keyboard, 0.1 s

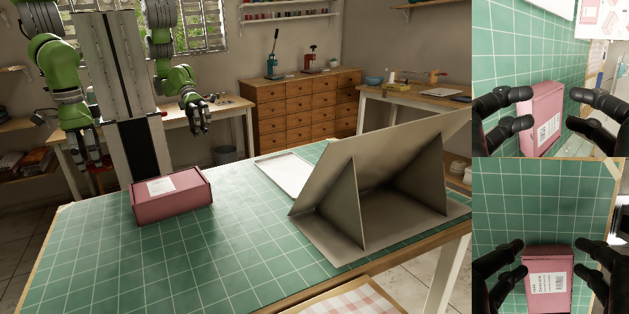R -400 258 628, 0 100 0, -41 0 91, 59, tips 19 -38 147, 18 37 147, -18 37 147, -18 -37 147. L -137 285 868, 32 64 -70, 26 -77 -59, 37, tips 18 27 132, 18 -26 131, -18 -26 131, -18 26 131. Base. Camera 453, -4 41 91, 100 9 0

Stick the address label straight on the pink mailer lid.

R> r2 w1 z32 thumb 0 -6 0 index 0 6 0 middle 0 6 0 ring 0 -6 0 L> r2 w1 z27 thumb 0 5 7 index 0 -2 5 middle 0 -2 5 ring 0 2 5
